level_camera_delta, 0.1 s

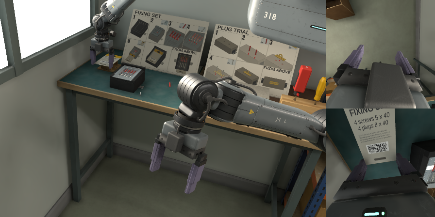R -243 606 1415, 0 100 0, 96 0 -29, 84. L 70 494 532, -16 96 -23, -77 3 64, 94. Base. Camera 659, 5 51 86, 100 -10 0

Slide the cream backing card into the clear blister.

R497490489500500500496 B500500500
